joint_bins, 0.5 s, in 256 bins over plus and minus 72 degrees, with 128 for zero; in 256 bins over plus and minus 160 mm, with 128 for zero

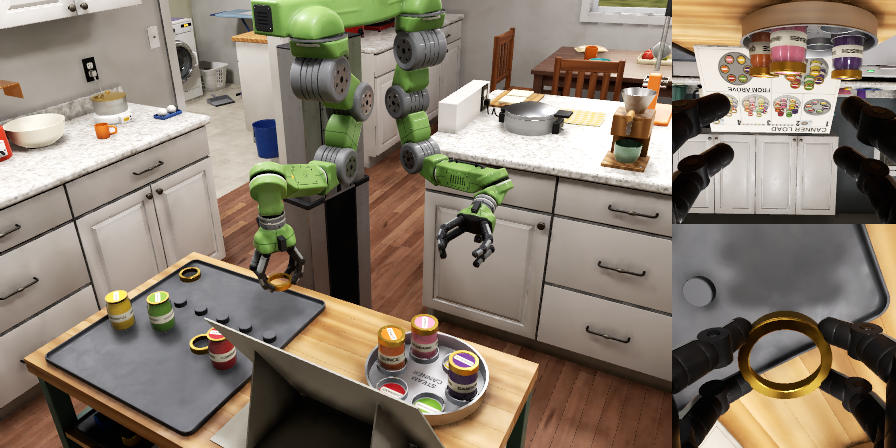R joints 76 -56 76 90 124 142 -24, 142 -438 126, 0 0 -100, 30 96 0, 38, tips 20 -26 146, 18 28 146, -18 29 146, -18 -28 146. L joints -15 -19 30 89 88 -82 -138, 433 -116 157, 18 -92 -34, 98 19 0, 67, tips 18 42 146, 18 -41 146, -18 -42 147, -18 42 146. Torso joints 822. Base. Camera 1075 -1181 883, -62 63 -46, 73 68 -5

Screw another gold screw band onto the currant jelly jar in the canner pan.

134 171 139 71 134 120 19 48 128 128 128 128 128 128 128 128 128 128 128 128 128 128 128 128 128 128 129 136 128 128 128 128 128 128 128 128 128 128 128 128 126 128 128 128
